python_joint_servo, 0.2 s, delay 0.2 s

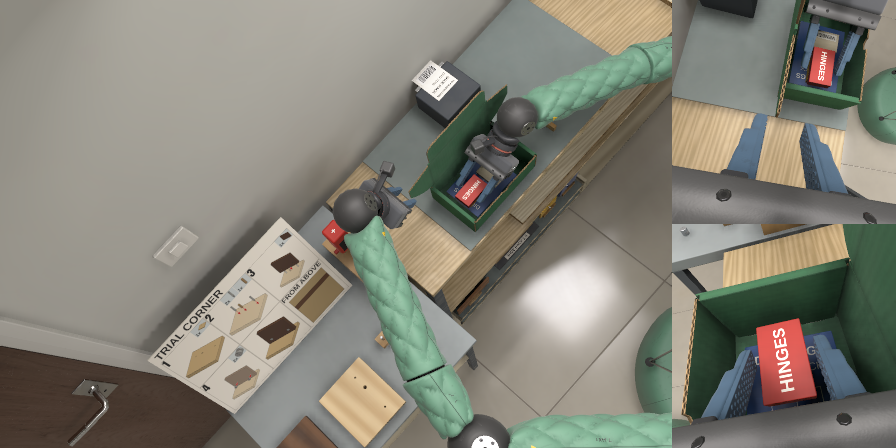R joints 71 30 -63 98 -89 61 -20, 826 76 61, 13 75 -65, 99 -16 0, 54. L joints 105 40 -93 74 -52 85 -65, 914 205 208, -9 -52 -85, -98 18 0, 32. Torso joints 448. Base. Camera 488 527 1751, 32 -12 -94, -81 -55 -21
right.servo_j([1.240, 0.527, -1.106, 1.719, -1.554, 1.064, -0.357])
right.gripper.move(0.054)
left.servo_j([1.832, 0.696, -1.627, 1.292, -0.913, 1.488, -1.134])
left.gripper.move(0.032)
torso.move(0.448)
base.move(0.000, 0.000, 0.000)

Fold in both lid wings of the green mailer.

right.servo_j([1.270, 0.537, -1.105, 1.726, -1.529, 1.076, -0.345])
right.gripper.move(0.050)
left.servo_j([1.821, 0.694, -1.629, 1.306, -0.918, 1.469, -1.127])
left.gripper.move(0.028)
